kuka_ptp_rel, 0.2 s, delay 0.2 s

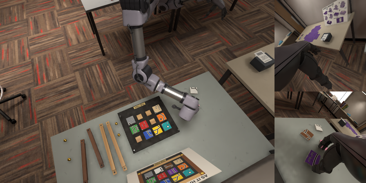R joints 8 21 74 58 -76 -84, 426 -332 56, 0 0 -100, 33 94 0, 62, tips 15 8 124, 24 85 125, 5 85 125, -11 40 66, -27 38 59. L joints -7 20 133 9 -90 22, 410 340 311, 0 0 -100, -98 -18 0, 96, tips 15 12 123, 26 -105 124, 5 -106 125, -16 -106 122, -40 -102 103. Torso joints 647. Base. Camera 304 -801 1031, -22 44 -87, 92 38 -5

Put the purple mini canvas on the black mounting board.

R: PTP_REL {A1 1.27, A2 -0.82, A3 -4.05, A4 -0.23, A5 1.41, A6 -2.58}
